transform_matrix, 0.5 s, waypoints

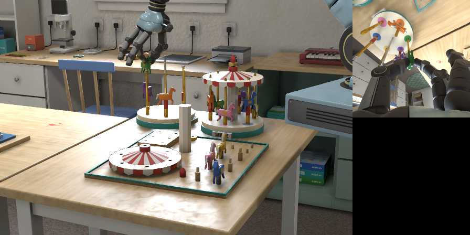R 874 83 257, 22 5 -97, 17 98 9, 5, tips 0 -15 175, 30 95 176, 0 14 178, -30 95 176. Base. Camera -646 1410 575, 70 -67 -26, -70 -72 -1
matrix: -0.960 0.170 0.220 0.874 0.186 0.981 0.052 0.083 -0.207 0.091 -0.974 0.257; gripper: 0.005; thumb: 0.000 -0.015 0.175; index: 0.030 0.095 0.176; middle: 0.000 0.014 0.178; ring: -0.030 0.095 0.176
base: 0.000 0.000 0.000

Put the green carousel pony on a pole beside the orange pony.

matrix: -0.960 0.171 0.220 0.873 0.187 0.981 0.051 0.082 -0.207 0.090 -0.974 0.177; gripper: 0.000; thumb: 0.000 -0.005 0.171; middle: 0.000 -0.003 0.171; ring: -0.030 0.096 0.176
